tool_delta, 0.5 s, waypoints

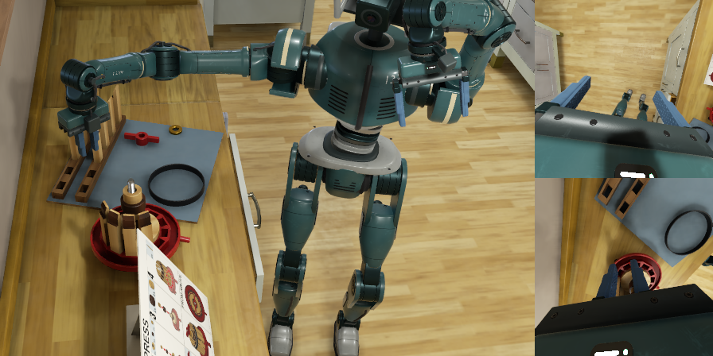R -361 1067 1259, 0 100 -1, 72 1 70, 24. L 379 766 1061, 26 94 -23, -97 26 -2, 110. Base. Camera 2239, 5 67 74, 100 -7 0

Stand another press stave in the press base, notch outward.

R564542523500501406500 L500500500 B500500500
